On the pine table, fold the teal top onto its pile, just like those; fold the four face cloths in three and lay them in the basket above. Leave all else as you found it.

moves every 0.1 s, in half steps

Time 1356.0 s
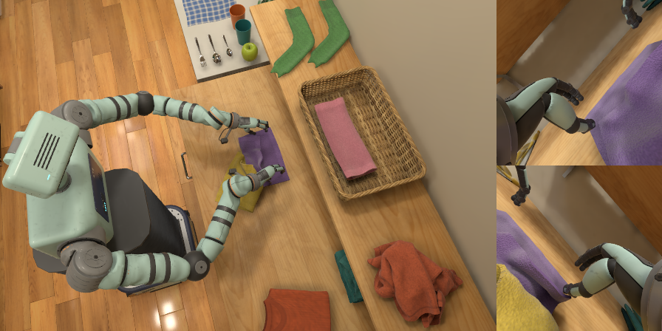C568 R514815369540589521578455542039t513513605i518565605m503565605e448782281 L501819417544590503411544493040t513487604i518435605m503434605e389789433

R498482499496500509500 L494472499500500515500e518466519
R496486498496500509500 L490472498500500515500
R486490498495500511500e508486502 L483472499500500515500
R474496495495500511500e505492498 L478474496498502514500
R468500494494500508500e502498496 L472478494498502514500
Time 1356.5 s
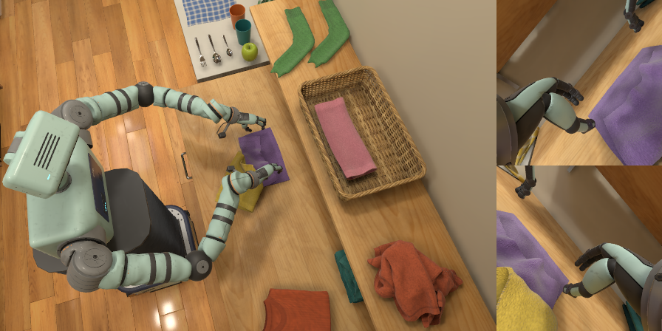C568 R510814368531593517582464544039t513513605i518565605m503565605e450779281 L496813417531595502405531493040t513487604i518435605m503434605e391782439

R469502495494500508500e499502497 L470478493500502515500
R479504497496500509500 L470480493500502515500
R491510500496500509500 L471482496500502515500
R497518501496500509500 L473486496500502515500
R497522501497500507500 L474488495498502514500
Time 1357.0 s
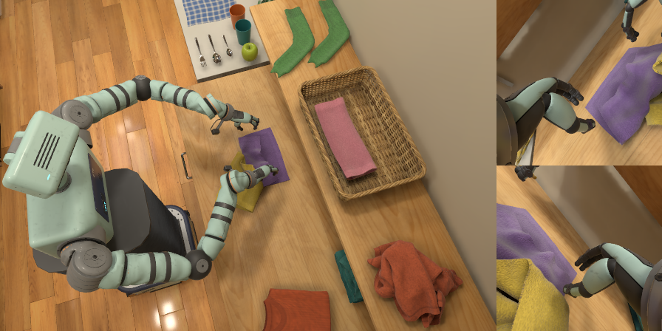C568 R506818368524596513585473546039t513513605i518565605m503565605e449779281 L488809415517598501402517495040t513487604i518435605m503434605e390777443

R497524501497500505500 L476488495498502514500
R498522499498500504500 L478490496499502511500
R498512499 L486492498501502507500
hold
L499496497
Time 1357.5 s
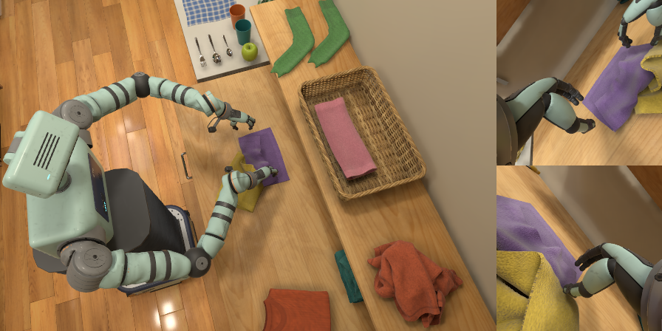C568 R506822368521597512585476546039t513513605i518565605m503565605e449780283 L485808415510599500401510496040t513487604i518435605m503434605e389775444

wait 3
R497496497
hold
R499496497
hold
hold
R495484496498500504500 L497496497499500502500
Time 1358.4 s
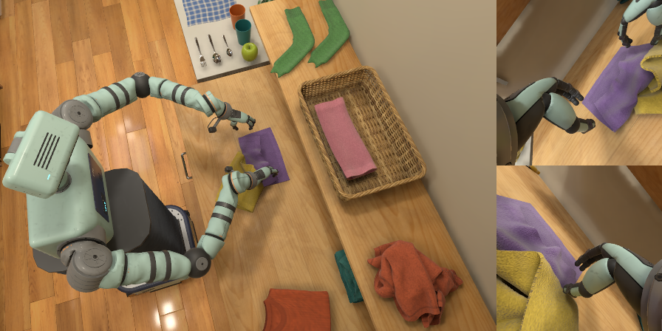C568 R506822368521597512585476546039t513513605i518565605m503565605e449780283 L485808415510599500401510496040t513487604i518435605m503434605e389775444

R495470491497498507500 L494496493
R494464489494498508500 L493494490501502503500
R491464487494498508500 L493494490500502504500
R490466482495498511500 L493494490500502504500
R490468478495498511500 L493494490500502504500
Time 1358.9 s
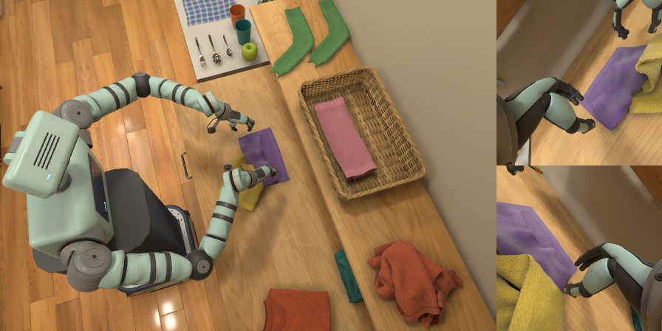C568 R504814365513599508586485548039t513513605i518565605m503565605e451776280 L483808413507600500400507498040t513487604i518435605m503434605e390774444

R486470474494496508500 L493494490500502504500
R485472471494496508500e511482476 L493494490
R483476470496496509500e509482476 L493494490499502502500
R481480469497496507500 L495494491501502503500
R481484469495496506500 L495494491
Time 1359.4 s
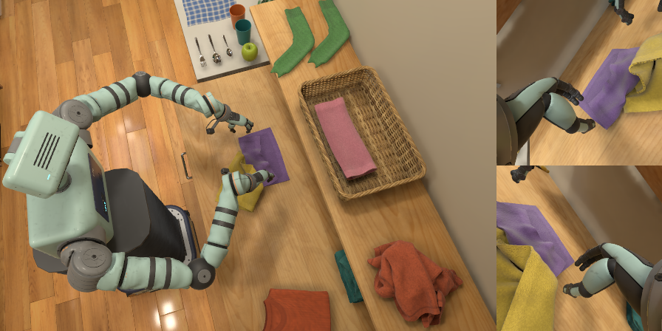C568 R500808357506600504585493552039t513513605i518565605m503565605e453772273 L482807411504600500400504500040t513487604i518435605m503434605e391774444

R485488471 L495496491
R490492482498498504500
hold
hold
hold
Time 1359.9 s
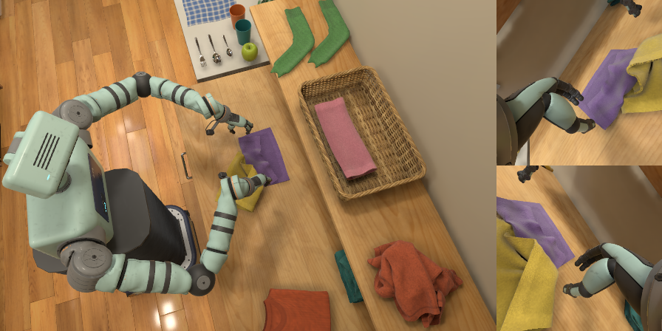C568 R498807354503600502585497553039t513513605i518565605m503565605e453772270 L482807410504600500400504500040t513487604i518435605m503434605e391774444

hold
B499500500
B491499500
B476498500
L491492496500500500500 B461497500
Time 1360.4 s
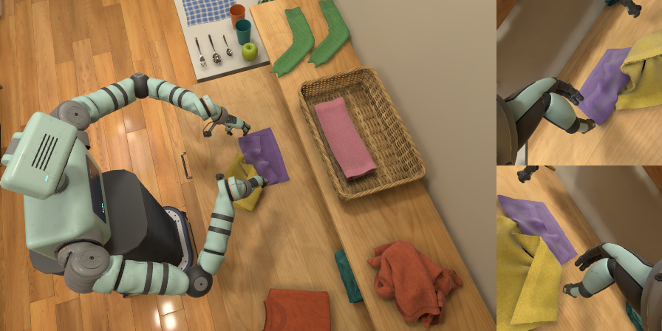C568 R493808352502600501585498553039t513513605i518565605m503566605e449772268 L477808408503600500400503500040t513487604i518435605m503434605e387774442

B452497500
B449497500
R498498499 B452497500
B462497500
B477498500
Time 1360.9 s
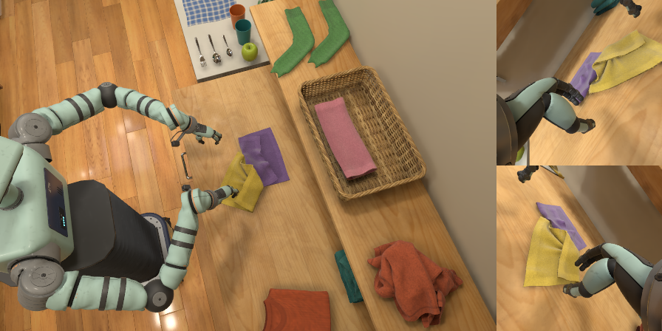C568 R468806342503600502585496553039t513513605i518565605m503565605e425772259 L451806399504600500400504500040t513487604i518435605m503434605e363774433

hold
hold
hold
hold
hold
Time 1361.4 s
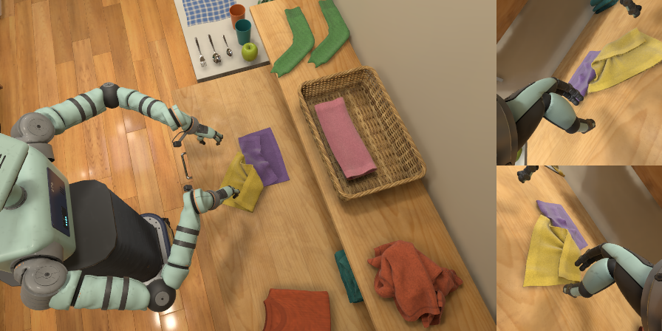C568 R469807343503600501585497553039t513513605i518565605m503565605e424772259 L453807399503600500400503499040t513487604i518435605m503434605e362774433

hold
hold
hold
hold
hold
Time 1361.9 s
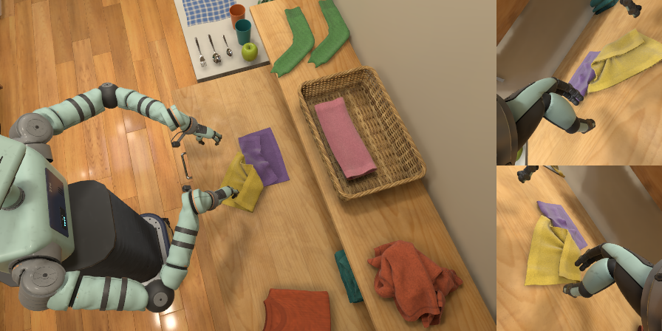C568 R469807343503600502585497553039t513513605i518565605m503565605e423772259 L452807399503600500400503500040t513487604i518435605m503434605e361774433

R496494480500498500500 L502496481500496500500t500496500i500504500m500504500
R496494461500496500500 L507498461500490500500t500495500m500505500
R499494449500496500500 L512500450501488498500m500505500
R500494447500494500500 L513502447501486498500t500496500i500504500m500505500
R500494447500494500500 L513504447500484500500m500505500
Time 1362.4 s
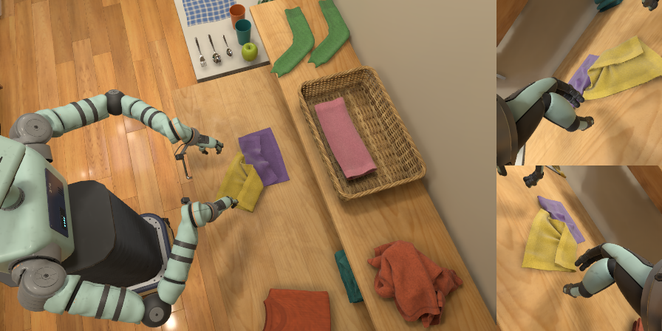C568 R468806333503600502583497556039t513513605i518565605m503565605e422771249 L455808389504600500400504491030t513482604i518439605m503440605e367776427

R501494445500494500500 L513506447500484500500t500497500i500503500m500505500
R500496443500494500500 L515508443500484500500t500497500i500503500m500505500
R501496441500496500500 L514510440500482500500t500497500i500503500m500505500
R503496435500496500500 L517512435501482498500t500496500i500503500m500505500
R501498435500494500500 L518516433501480498500i500503500m500505500
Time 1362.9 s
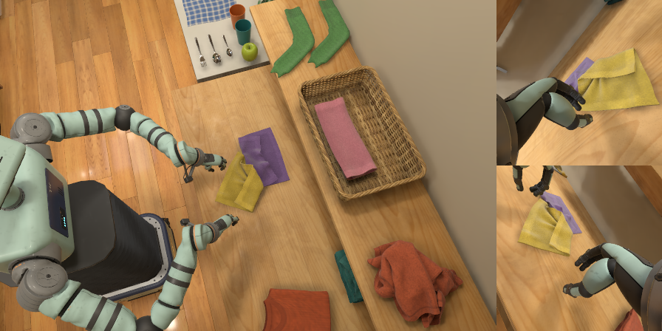C568 R469806317503600502580496560039t513513605i518565605m503565605e418769234 L459811373503600501403503474019t513478604i518444605m503448605e376779412

R503498435500494500500 L517522435500478500500t500496500i500503500m500505500
R502496439500494500500 L516524437500480500500t500496500i500503500m500505500
R501496445 L513524447501482498500t500496500i500503500m500505500
R503496455500496500500 L510524458501484498500t500496501i500503501m500505500
R501498465 L507524470498488499500t500496500i500503500m500504499
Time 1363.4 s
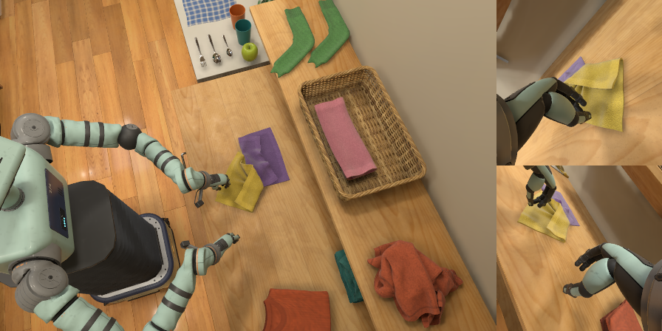C568 R470806300503600503576496565039t513513605i518565605m503565605e412766222 L464819357503600502410503456007t513472605i518449606m503456605e383781394

R499498473 L505522480498492499500t500495500i500505500m500503500
R498496479500498500500 L502522486501494498500t500494500i500506500e508494477
R499496482 L501522487501494498500
R500498485499498502500 L501520489498494499500t500495500i500506500
R499496488 L499518493500496500500t500494498i500504499m500502499
